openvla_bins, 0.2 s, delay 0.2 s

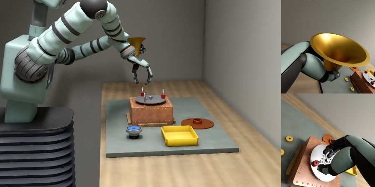R 5 -49 1634, 0 97 25, 97 6 -25, 27, tips 12 20 104, 20 59 105, 5 59 105. L -21 -211 1979, 9 53 -84, -100 3 -8, 28, tips 14 -18 105, 20 -58 106, 5 -59 105. Base. Camera 1363, -1 -97 -25

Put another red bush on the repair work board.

128 128 128 128 128 128 85 128 128 128 128 128 128 128 128 128 128 128 128 128 128 128 41 128 128 128 128 128 128 128 128 128 128 128 128
